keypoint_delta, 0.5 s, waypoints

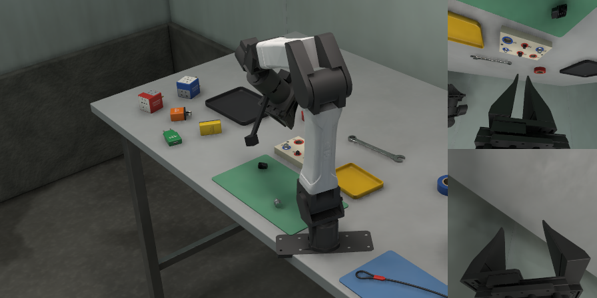R 733 849 1567, -2 100 -7, -100 -2 9, 75. L 75 843 1566, 45 74 50, -69 -6 72, 16. Camera 964, -4 50 87, 100 9 0

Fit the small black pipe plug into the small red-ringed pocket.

done
